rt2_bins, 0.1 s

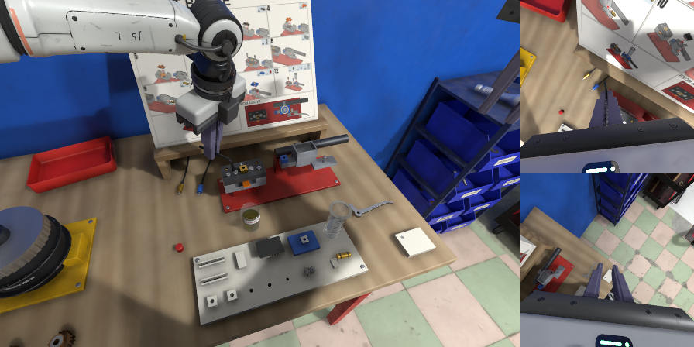R 452 -346 287, 19 -18 -97, -71 -70 0, 22. L 545 107 117, 14 18 -97, 82 -57 1, 4. Base. Head 0 48. Camera 149 0 482, 67 0 -74, 0 -100 0

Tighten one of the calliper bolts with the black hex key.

0 128 128 128 128 128 128 211 128 128 128 128 128 128 255 128 128 128 128 128
